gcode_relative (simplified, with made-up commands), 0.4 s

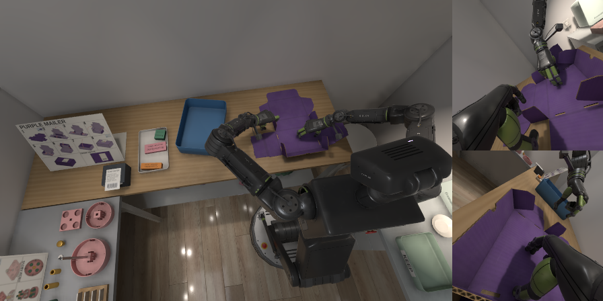R 470 -110 17, 6 1 -100, 13 99 1, 75, tips 15 0 124, 24 90 125, 6 91 125, -10 41 65, -21 40 58. L 530 104 93, 13 -36 -93, -30 87 -38, 39, tips 15 -10 116, 15 -85 116, 6 -44 74, -10 -40 66, -22 -39 59. Base. Camera -62 403 1130, 41 -3 -91, -14 -99 -3

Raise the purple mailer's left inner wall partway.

T1 G91 G1 X-0.4 Y0.7 Z0.3 A0.0 B0.0 C0.0 S73.8
T2 G91 G1 X-55.3 Y71.3 Z-33.5 A-0.5 B0.1 C-4.3 S39.5
